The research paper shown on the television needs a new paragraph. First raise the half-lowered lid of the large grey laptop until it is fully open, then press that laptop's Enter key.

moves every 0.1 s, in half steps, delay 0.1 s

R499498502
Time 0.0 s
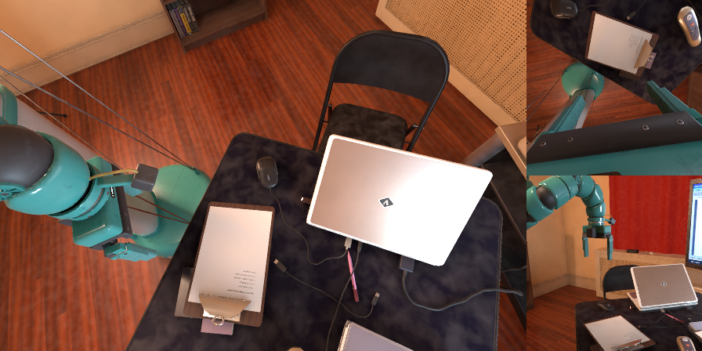C565 R434599277501600500540500408110e382541263

R511502505502498494500e504512502
R530504506507496488500e506534501
R550508511513494480500e506544502
R567512511516490474500e507542505
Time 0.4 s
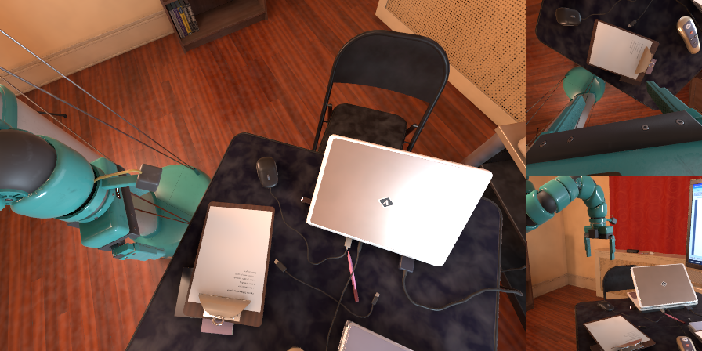C565 R439600278506600504541501409110e382544263

R577512513518490468500e506548507
R579510514517490466500e508552508
R575508517515490465500
R575508517514490462500
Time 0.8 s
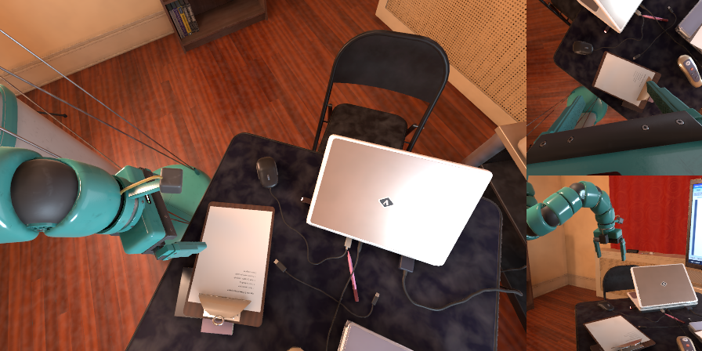C565 R454602281526595518549503413110e384554264

R572506516512492462500
R570506515510494461500
R569506517508494462500
R568504518506494461500e504554526
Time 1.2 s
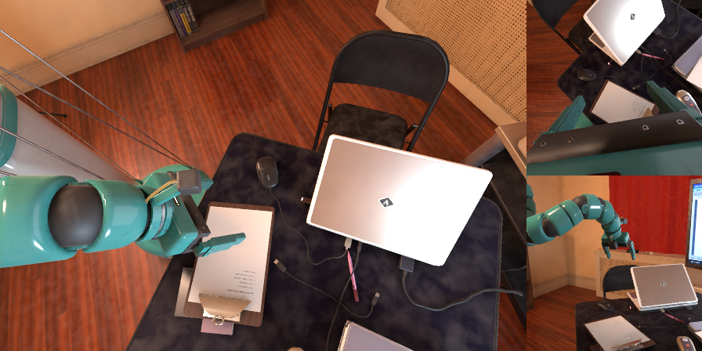C565 R471605284550581529554496416110e385565268

R570500519505494459500
R568502518505496459500
R564504519504498460500
R565502521502500460500
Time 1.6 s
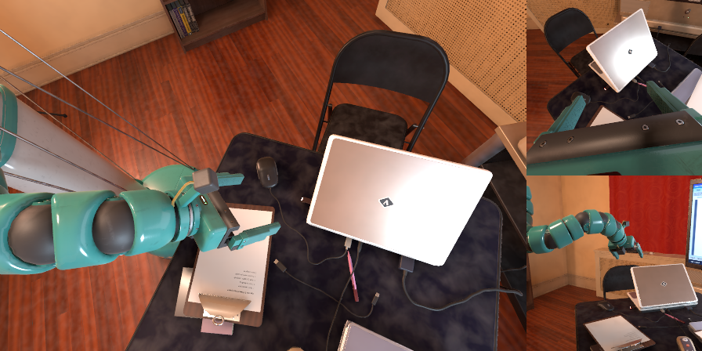C565 R484606287568566534555486418110e386574272

R566500519500502459500
R565498521500504459500
R566498524499506461500
R566500524499508461500e531564559
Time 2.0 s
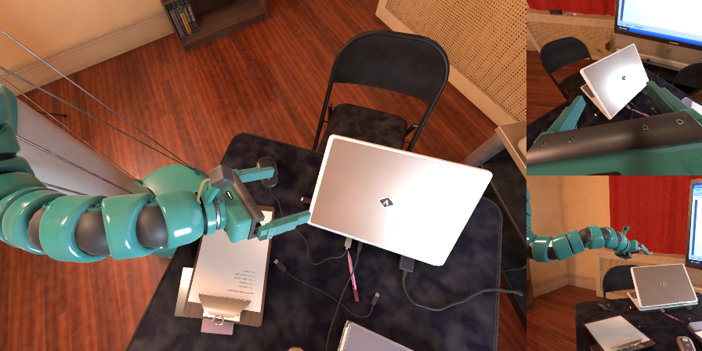C565 R498606292583544534549472417110e390585280

R567498527497514462500e534562567
R568496529494518463500e536554572
R567496531493522466500e538544573
R565496530493526471482e542538579
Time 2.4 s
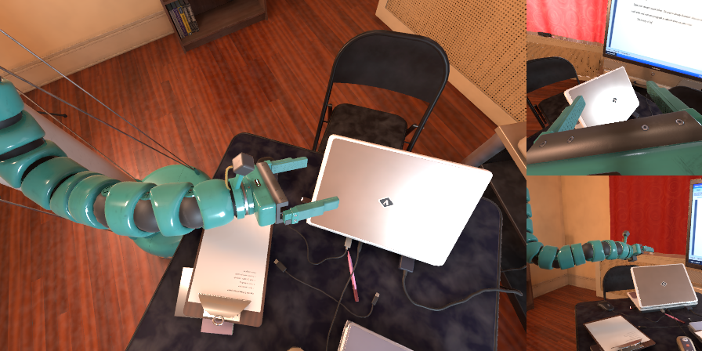C565 R513607297595521525532459414110e397597293

R563494531491530475500
R561492530491534481463
R549492528492532488500e543514577
R535488524492528492500e539510591
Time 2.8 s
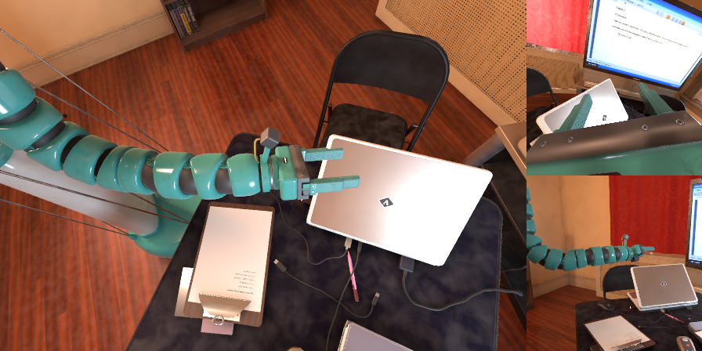C565 R526606304600506504507451413074e406603309

R528488521493526495500
R527486518494526498482
R526488520496526500500
R526486520495526502500
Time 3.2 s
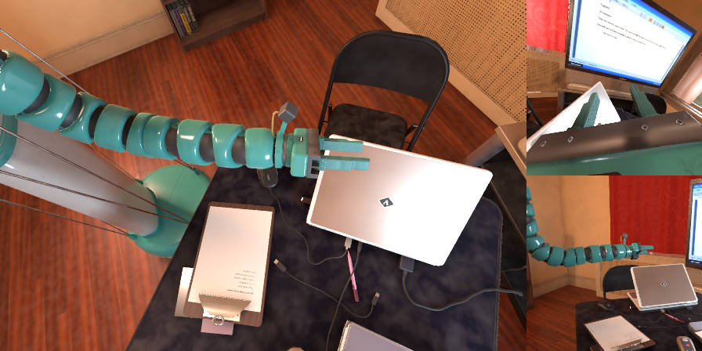C565 R533604307599503485489447416055e414604329

R523486523494528504482
R521482522493528506500
R522480525494528508481
R524478530494530513500
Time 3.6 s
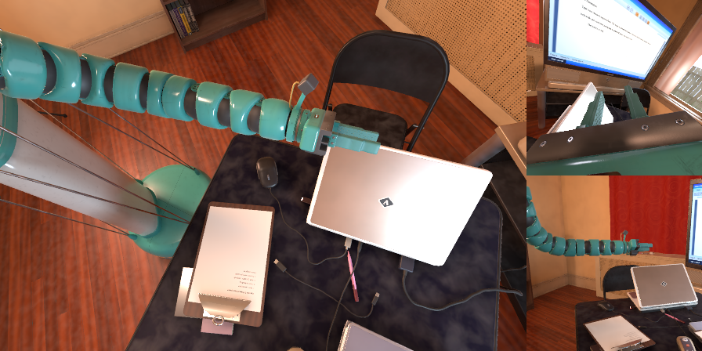C565 R538602312594506466475443422027e423595349

R523470532496532515482e552430546
R524466534497532518500e555436530
R521472537497530523500e557438514
R517474536499526523500e559438506
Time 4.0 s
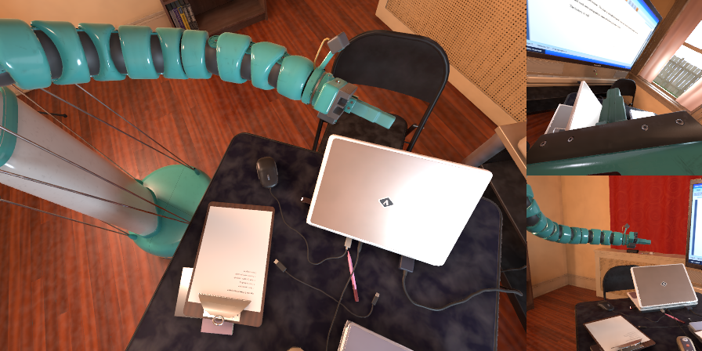C565 R544596319583514446465437430000e434581359

R514474534499520522500e557442498
R513472532500518520500e558442492
R510472528501516518500e560438487
R510476528501512518500e559438488
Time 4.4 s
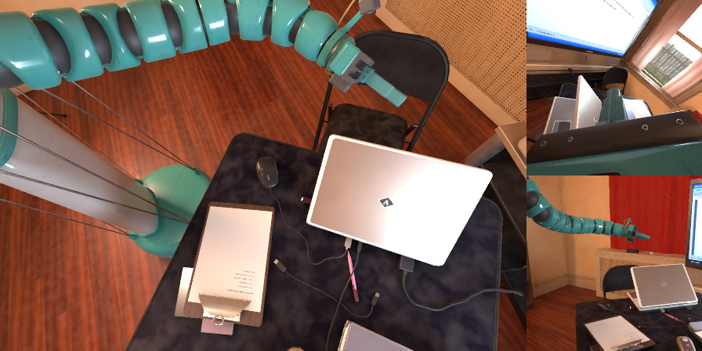C565 R548591326570526434465431436000e446569360

R509476525503512519500e557434494
R509472525502512520500e562434507
R510468533503512523500e563430521
R512464538505512524500e565426532
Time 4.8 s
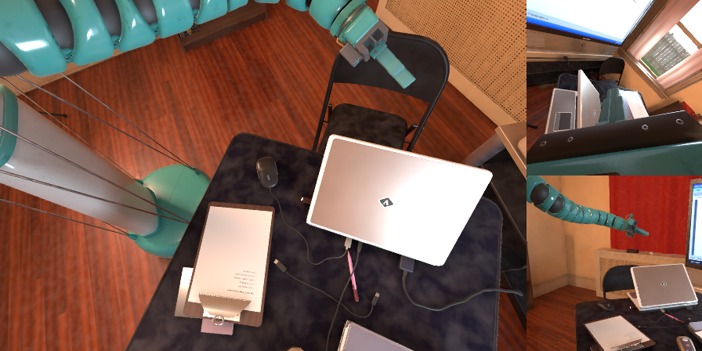C565 R550586331560535429470427438000e457556359

R510464537506512522500e560428537
R506470531505510519500
R502482520503506512500
R498490510
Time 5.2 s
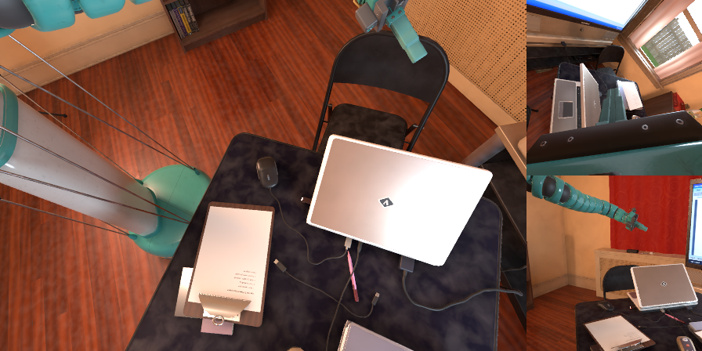C565 R553579337549546426476425438000e469541366

R497496503
hold
R498496499500500500500
hold
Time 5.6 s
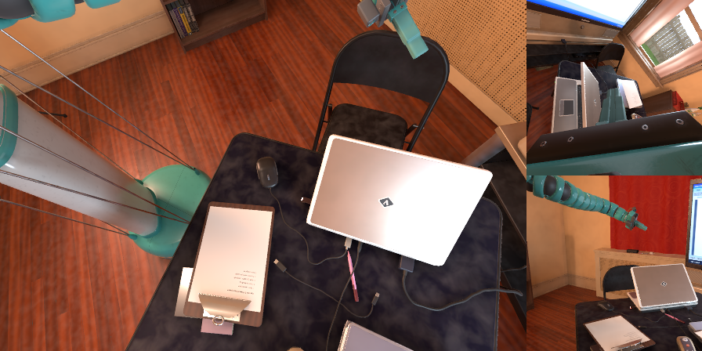C565 R553579338548547426477425438000e471539367

R496496500
hold
R496498500
hold
hold
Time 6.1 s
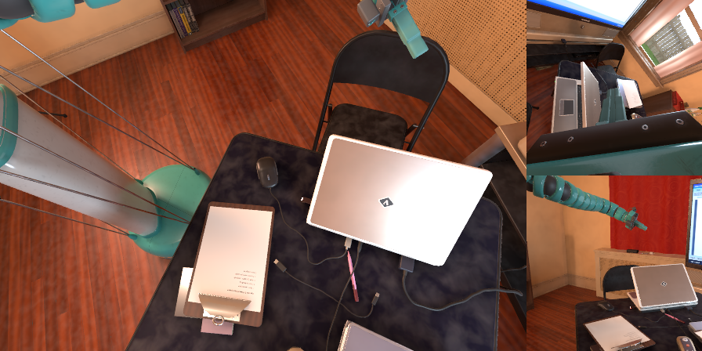C565 R553579338548547426477425438000e471539367

R495496502
R493494501
hold
hold
hold
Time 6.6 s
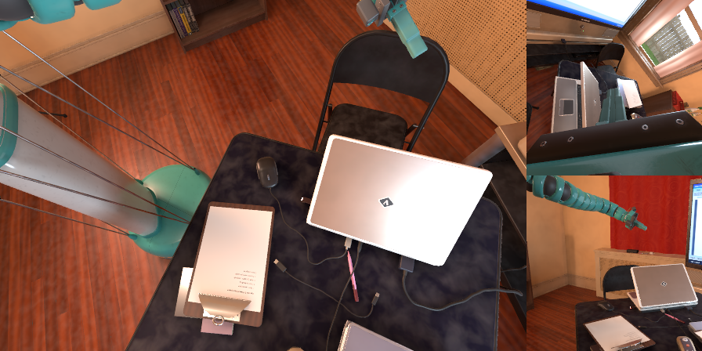C565 R553579338548547426477425438000e470539367

hold
R497504501
R497512501e504512502
R496522500e504526500
R496532500e503536499
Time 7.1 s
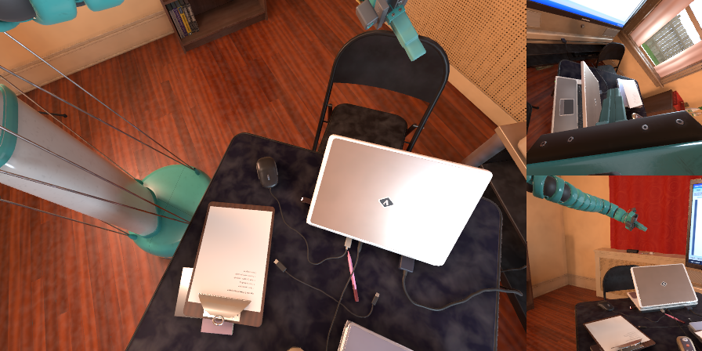C565 R553581338548547426477425438000e470540367

R497540501e504542502
R497548501e506546502
R496548500e504546502
R496540500e504540502
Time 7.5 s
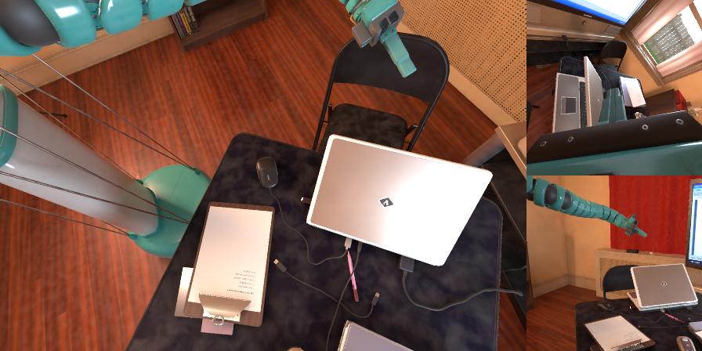C565 R553591338548547426477425438000e470549367

R497528503e504532502
R497530503e504534500
R497538501e504540500
R496542498e504544500
